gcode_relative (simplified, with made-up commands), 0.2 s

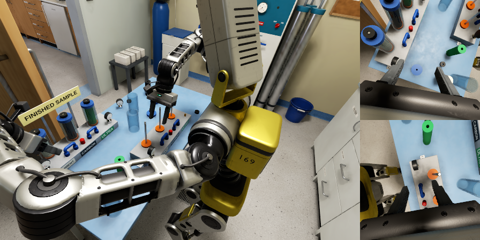R 302 11 212, 0 32 -95, 100 1 0, 53. L 511 341 224, 8 -46 -88, -98 -17 0, 72. Base. Camera -17 498 717, 31 -69 -66, -88 -47 8

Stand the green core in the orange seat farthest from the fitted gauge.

T1 G91 G1 X13.1 Y41.7 Z5.3 A1.7 B0.0 C0.0 S53.2
